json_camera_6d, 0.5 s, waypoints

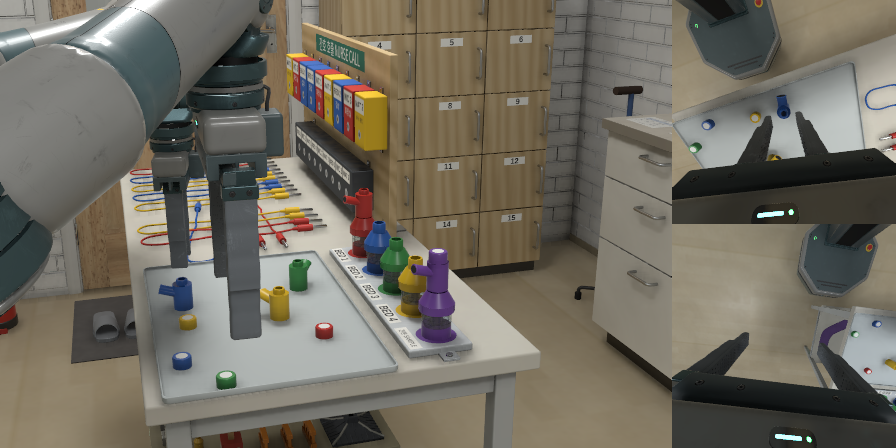R -88 59 749, 1 95 31, -23 -30 93, 128. L -237 45 1302, 2 95 32, -8 -31 95, 44. Base. Camera 540, -1 -95 -31
{"right": {"position": [-0.088, 0.059, 0.749], "rotation": [-0.974, 0.081, -0.211, -0.225, -0.302, 0.926], "gripper": 0.128}, "left": {"position": [-0.237, 0.045, 1.302], "rotation": [-0.996, 0.046, -0.073, -0.084, -0.313, 0.946], "gripper": 0.044}, "base": [0.000, 0.000, 0.000]}

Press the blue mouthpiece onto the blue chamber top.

{"right": {"position": [-0.088, 0.059, 0.749], "rotation": [-0.974, 0.080, -0.211, -0.225, -0.302, 0.926], "gripper": 0.128}, "left": {"position": [-0.239, 0.055, 1.304], "rotation": [-0.997, 0.037, -0.075, -0.083, -0.310, 0.947], "gripper": 0.044}, "base": [0.000, 0.000, -0.001]}
